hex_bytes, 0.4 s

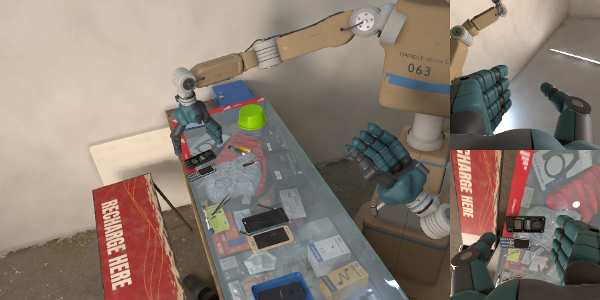R -227 940 1295, -1 100 0, 87 0 50, 131, tips 0 -80 180, 43 77 184, 14 77 184, -14 77 184, -43 77 184. L 264 688 849, -65 -56 52, -42 -30 -86, 67, tips 0 48 180, 43 -45 183, 14 -45 183, -14 -45 183, -43 -45 183. Camera 1037, -8 61 79, 99 12 0

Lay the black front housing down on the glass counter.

7F980273C8008008002948008008008008008008008008008008008008008008008008008008008008008F3800800800800800800800800800800800800800800800
